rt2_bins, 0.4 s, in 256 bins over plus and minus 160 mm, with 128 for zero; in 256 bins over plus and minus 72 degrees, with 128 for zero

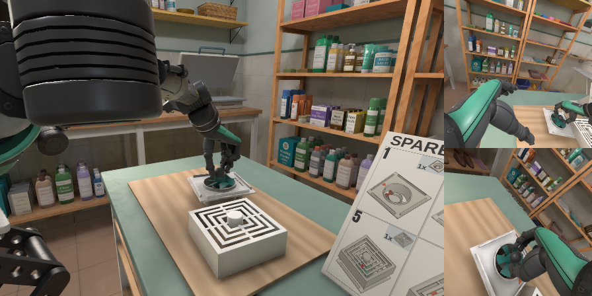R 482 -306 98, 0 -1 -100, 100 3 0, 34, tips 15 22 124, 23 71 125, 6 71 125, -10 40 66, -22 39 59. L 491 7 299, -2 -78 -63, -99 11 -11, 96, tips 15 12 123, 21 -106 124, 4 -106 125, -13 -107 122, -28 -104 102. Camera 18 -710 338, 73 62 -28, 65 -76 1

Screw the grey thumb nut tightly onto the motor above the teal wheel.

0 127 128 128 128 128 192 165 128 128 128 128 128 128 128 128 128 128 128 128 128 128 128 128 128 128 128 128 128 0 128 128 128 128 128 128 128 128 128 128 128 128 128 128 128
